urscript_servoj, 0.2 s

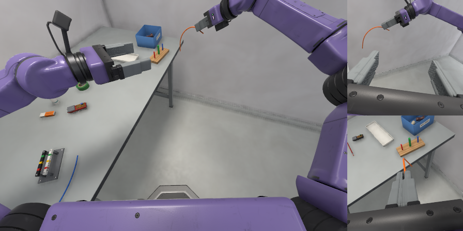R joints 119 30 70 63 115 55 -34, 727 -118 288, 57 54 -61, 69 -73 0, 2. L joints 142 77 59 135 107 16 -1, 461 91 325, 55 -82 -13, -83 -56 5, 94. Torso joints 625. Base. Camera 123 -2 530, 56 -1 -83, -2 -100 0
servoj([2.0818, 0.5308, 1.2172, 1.0932, 2.0014, 0.9634, -0.5912]) # right
rq_move(250) # right
servoj([2.4740, 1.3431, 1.0369, 2.3558, 1.8762, 0.2851, -0.0222]) # left
rq_move(0) # left
set_torso([0.625])
set_base([0.000, 0.000, 0.0000])

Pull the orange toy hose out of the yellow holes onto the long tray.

servoj([2.0863, 0.5268, 1.2148, 1.0992, 1.9973, 0.9585, -0.5785]) # right
rq_move(255) # right
servoj([2.4730, 1.3550, 1.0407, 2.3598, 1.8838, 0.2924, -0.0367]) # left
set_base([0.003, 0.000, -0.0144])
